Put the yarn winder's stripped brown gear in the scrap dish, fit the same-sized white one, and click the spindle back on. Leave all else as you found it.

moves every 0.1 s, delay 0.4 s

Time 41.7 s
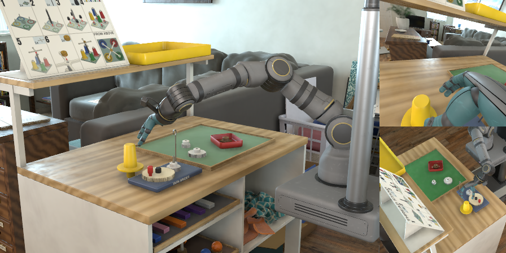C515 R462606600444583497495500600052t513508605i518572605m503574605e562558607

R492513500t500500501i500499500m500499500
R494508501t500506500i500495500m500497500
R496506501t500494500i500503500
hold
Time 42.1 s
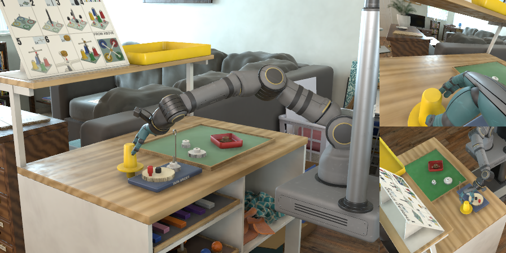C515 R457614600444583497495500600046t513512604i518569605m504571605e558564605

Rt500494500
Rt500498500
Rt500503500i500497500m500497500
Rt500506500i500495500m500495500
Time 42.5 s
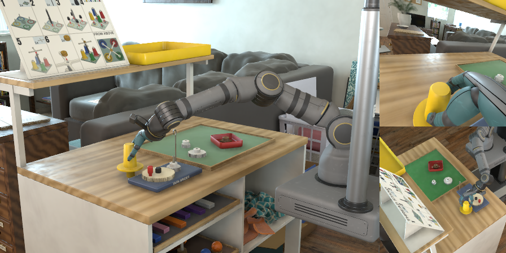C515 R454618600444583497495500600038t513516605i518565605m504568605e556568604

hold
Rt500505500i500495500m500495500
Rt500499500i499500500m499500500
Rt500508498i499495499m500497499
Rt501518496i499489498m500495499
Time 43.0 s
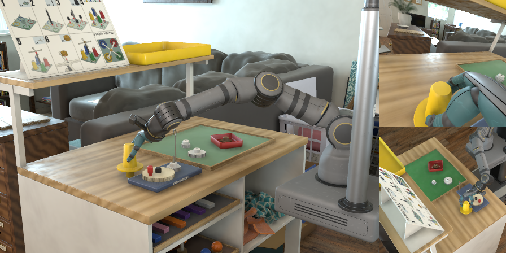C515 R454618600444583497495500600039t513514604i518565605m504565605e556568604

Rt502525493i500485496m501492498
hold
Rt502524493i500484496m500491497
hold
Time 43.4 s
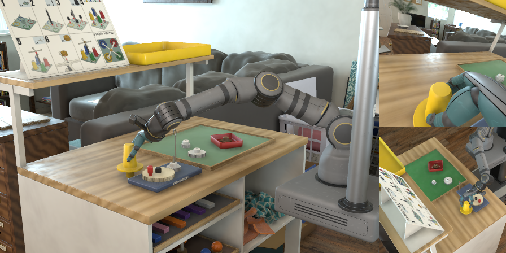C515 R454618600444583497495500600035t513515604i517563605m503563605e556568604

hold
hold
R500496500500500499500
R501490500
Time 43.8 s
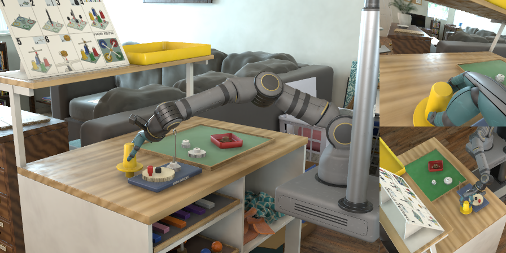C515 R454618600444583497495500600032t513518604i518561605m504562605e556568604

R502481500500500498500
R504473501
R508466501499500498500
R514463502499501498500
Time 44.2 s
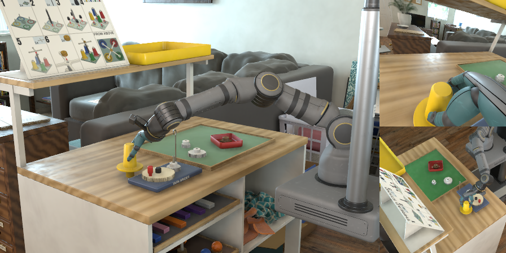C515 R454618600444583497495500600031t513518604i518561605m503562605e556568604

R524466502500503499500
R533473501500505499500
R542482503500508500500
R548490503500510500500e526472512
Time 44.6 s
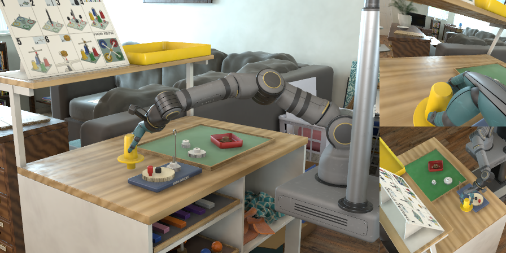C515 R455609599446584497495500600031t513518604i518561605m503562605e557565603

R549497503500512500500
R546501503500511499500
R537504502500508499500
R528505502500506499500
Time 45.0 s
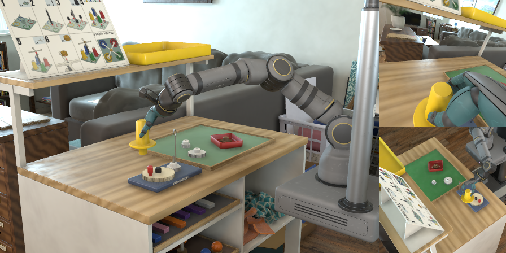C515 R466599600447585500500501600031t513518604i518561605m503562605e564555606

R517505502
R510504502
hold
hold
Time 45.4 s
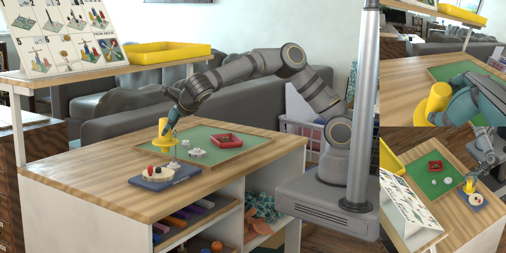C515 R483599601447585507513500599031t513518604i518561605m503562605e574547609

hold
R500500501
R500501501
R500502501499500501500
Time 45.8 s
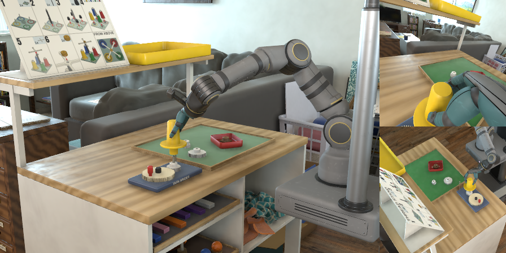C515 R487600601448585508516500599031t513518604i518561605m503562605e576545609

R501503501
R501504502
R501505502
R500505501
R500505501
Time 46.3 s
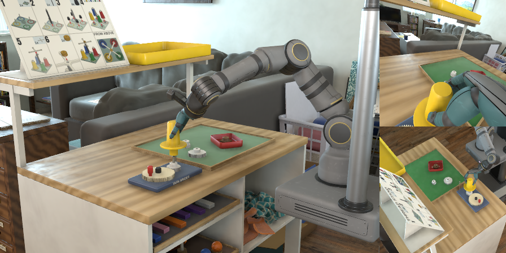C515 R487601601447585508516501599031t513518604i518561605m503562605e576545609

R500505501
R501505501
R501505501
R501505501
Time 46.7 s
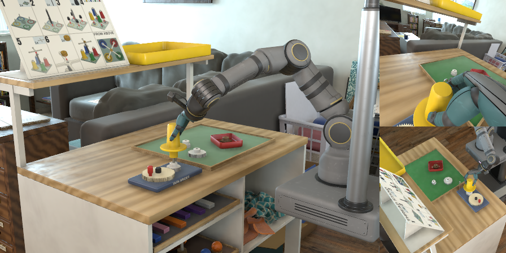C515 R487603601447585508516501599031t513518604i518561605m503562605e576545609

R500505501
R500505501
R501504501
R501502501
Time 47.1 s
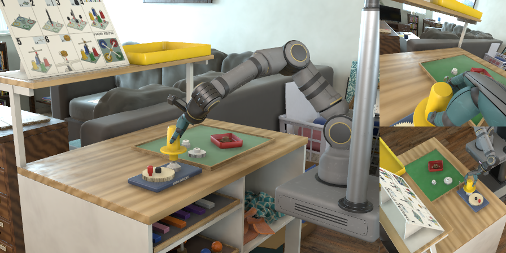C515 R487605601447585508516501599031t513518604i518561605m503562605e575546610

hold
hold
R500501501t503535486i498477492m501487496
R500503501t504542480i498472489m501484495
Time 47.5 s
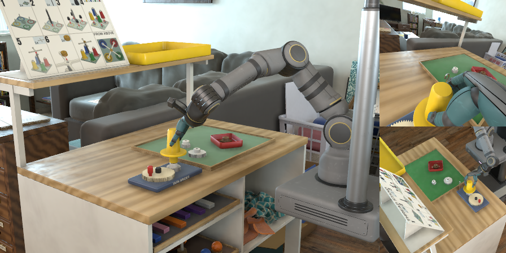C515 R487607601447585508516501599031t513518604i518561605m503562605e575546610

R501505501t505543478i499470488m501483494
R501507501
R501510501
R500511501499500500500t504543478m501484495
R500513501
R500515501
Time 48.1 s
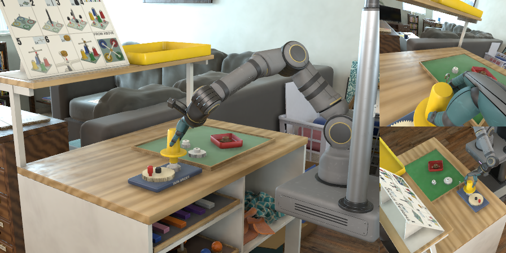C515 R487607601447584508516501599031t513518604i515561605m503561605e574547610

R500516501
R499518501
R499520501
R499522501
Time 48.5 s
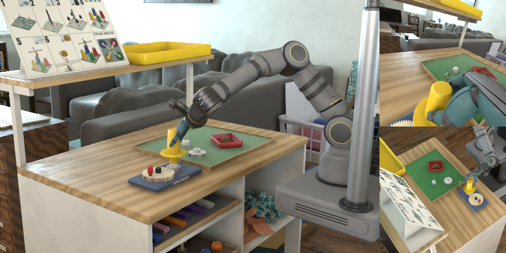C515 R487608601446584508516501599030t515518604i517561605m503561604e574546610

R498500501499500498500
R498501501500500500500
hold
Rt504543478
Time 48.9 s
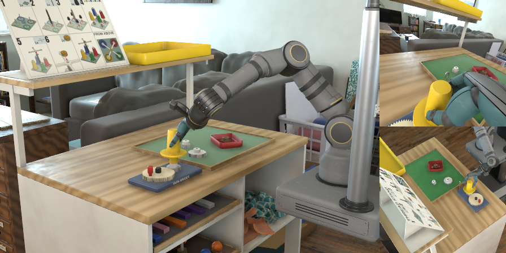C515 R488608601445583508516500599030t516518604i518561605m504561604e574547610

hold
hold
R499503501
R499501501
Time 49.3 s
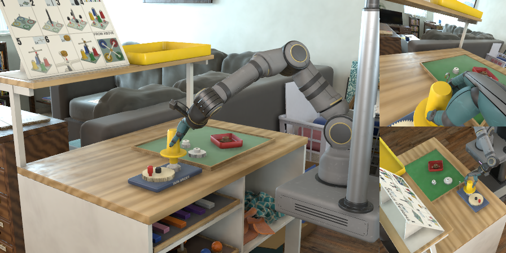C515 R487608601445583509515500599030t515518604i517561605m503561604e575546609

R499500501
R499499502
R500498502
R500497501
R500496501
R500495501
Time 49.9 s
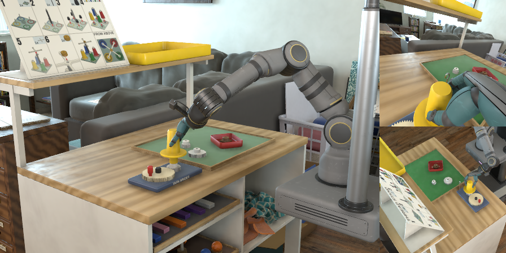C515 R487607601445583509515500599030t515518604i517561605m502561604e575546609

R500494501
R500493501
hold
R501499501500500500500
hold
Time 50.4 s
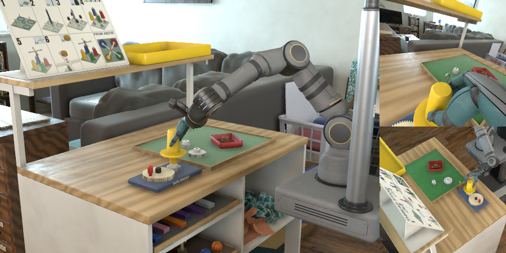C515 R487607601445583509516500599030t514518604i516561605m502561605e575546609

Rt507543477
hold
hold
hold
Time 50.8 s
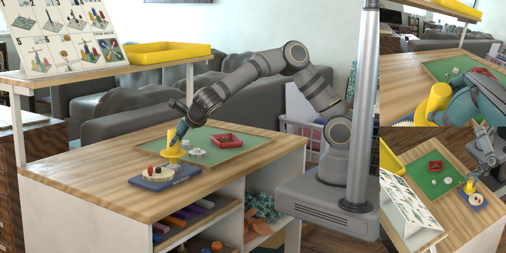C515 R487607601446583509516500599030t513518604i516561605m502561605e575546609

R501499501500500500500
hold
hold
hold
R501499501500500500500
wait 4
Rt503527491i501483495m501491497
Rt500503500i500498500m500499500
R500499501t500499500i500501500m500501500
Rt500499500i499502500m500502500
Rt500499500i499502500m500502500
Rt500499500i499502500m500503500
Rt500493499i500507500m500507500
Rt499495499i501506500m501506500
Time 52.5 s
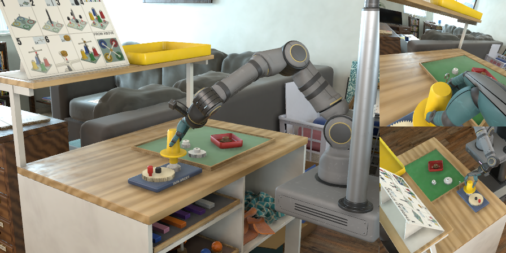C515 R487607601446584509516499599034t515516605i517562605m502562605e575546609

Rt499497500i501504500m501503500
Rt499500500i501499500m501499500
R502498501t499495500i501504500m501504500
R503495501499500501500t499490500i501510500m500510500
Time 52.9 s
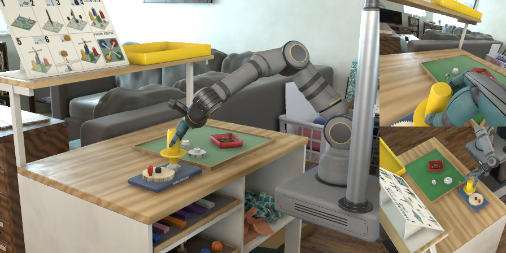C515 R487607601446584509516499599042t514512604i516567605m502567605e575546609

R506489501499500502500t499488500i501512500m500512500
R511482500i500508500
R518475499t500499500i500501500m500501500
R523467498t500496500i500503500m500504500
R526463497t500491499i500508499m500509500
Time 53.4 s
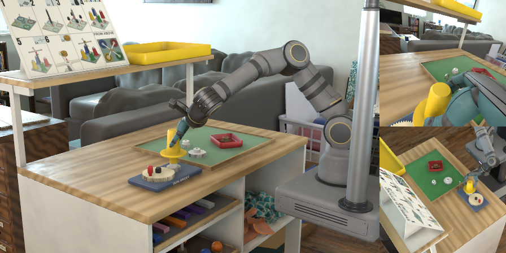C515 R488607601446583509516499599053t513507604i518572605m503572605e575546609

R526462497t500490499i500509499m500510500
R522467498500501500500
R517475499
R510485500
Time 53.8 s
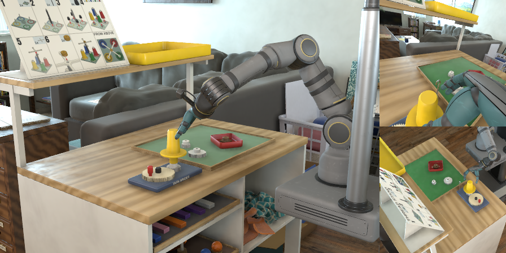C515 R493598600444583509515500599068t513499604i518580605m503579605e583540608

R505493500
hold
hold
hold
